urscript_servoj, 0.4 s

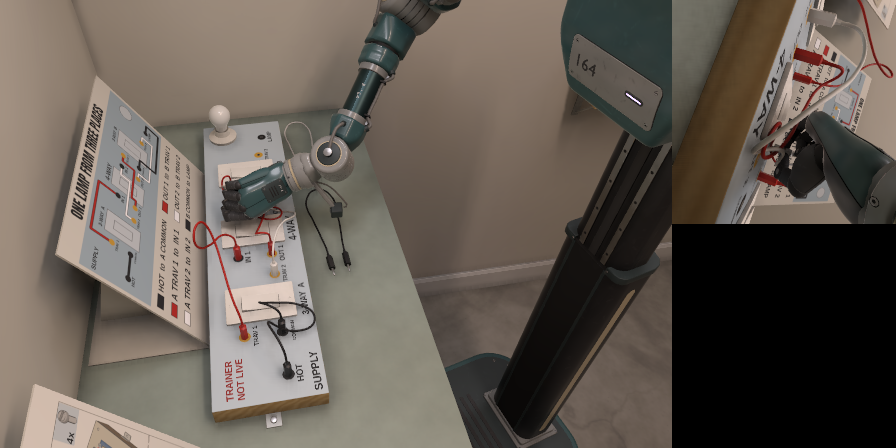R joints 8 57 -55 93 -50 -46 46, 497 -377 60, 55 -72 -43, 80 61 1, 0, tips 18 37 105, 19 56 108, 7 44 64, -9 41 58, -21 41 52. Torso joints 899. Base. Camera 609 394 787, -28 -63 -72, -92 39 1
servoj([0.1312, 0.9977, -0.9560, 1.6226, -0.8738, -0.7980, 0.8101])
rq_move(255)
set_thumb([0.018, 0.037, 0.105])
set_index([0.019, 0.056, 0.108])
set_middle([0.007, 0.044, 0.064])
set_ring([-0.009, 0.041, 0.058])
set_little([-0.021, 0.041, 0.052])
set_torso([0.899])
set_base([0.000, 0.000, 0.0000])

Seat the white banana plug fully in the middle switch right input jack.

servoj([0.1475, 0.9006, -0.9174, 1.6175, -0.7258, -0.9957, 0.6874])
rq_move(254)
set_thumb([0.020, 0.055, 0.094])
set_index([0.023, 0.036, 0.094])
set_middle([0.007, 0.045, 0.062])
set_ring([-0.010, 0.042, 0.057])
